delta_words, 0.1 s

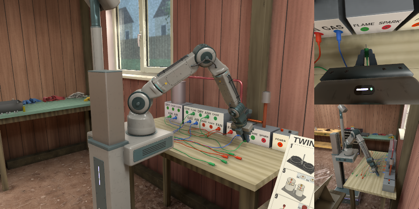R 502 477 1332, 39 87 32, 64 -1 -77, 12. Base. Camera 522, 0 19 98, 100 2 0

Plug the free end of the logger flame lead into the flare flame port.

R right 6 up 1 away 5 close 4 B500500500
